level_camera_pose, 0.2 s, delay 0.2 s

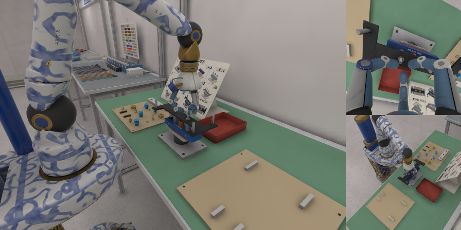R 48 270 569, 0 100 0, -41 0 91, 23, tips 0 -20 132, 17 10 132, -17 10 132. Base. Camera 1269, -1 44 90, 100 1 0
R512568392500600500459500591023t500500500i500500500m500500500 B500500500

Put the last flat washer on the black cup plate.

R499559407499600500454500589024
